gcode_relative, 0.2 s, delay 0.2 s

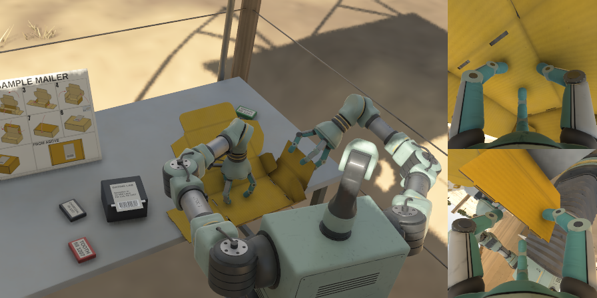R 532 -239 145, -12 75 -65, -93 -32 -19, 75, tips 0 -45 147, 40 23 146, -39 22 147. L 557 -38 19, -3 -8 -100, 98 18 -5, 56, tips 0 36 146, 32 -18 146, -31 -18 147. Base. Camera -678 631 1291, 71 -35 -62, -35 -93 12

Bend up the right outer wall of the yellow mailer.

T1 G91 G1 X-0.1 Y12.4 Z-0.7 A-0.3 B1.0 C0.1 S72.6
T1 M100 (index) -1.3 -0.3 0.2
T2 G91 G1 X0.1 Y0.3 Z-0.1 A0.0 B0.0 C0.0 S68.8
